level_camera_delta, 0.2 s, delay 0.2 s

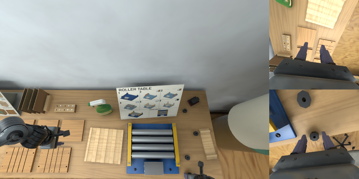R 355 982 -209, 0 100 0, 100 0 -5, 52. L -391 748 14, -1 100 0, 0 0 -100, 43. Base. Head 0 69. Camera 1011, 0 93 36, 100 0 0

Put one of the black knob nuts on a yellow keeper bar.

R500504500500500500468 L500500500
